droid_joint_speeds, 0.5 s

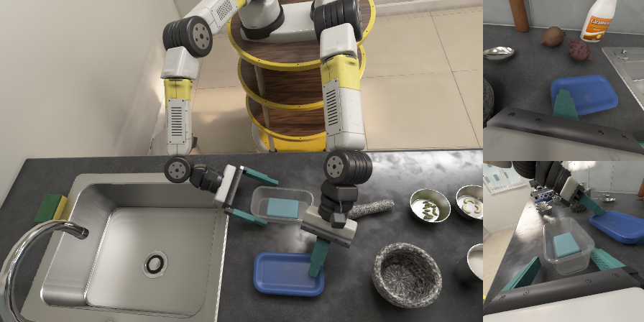R joints 19 71 9 55 53 69 58, 799 -87 23, 19 89 -41, 98 -21 0, 110. L joints -12 75 -27 42 56 29 128, 977 32 40, 67 -27 -69, -37 -93 0, 0. Camera 1130 11 803, -50 -20 -84, -9 98 -18

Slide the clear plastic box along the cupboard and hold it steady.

[0.00, 0.00, 0.00, -0.01, 0.00, 0.01, 0.00, 0.34, 0.00, 0.00, 0.00, 0.00, 0.00, 0.00, 0.00, 1.00]
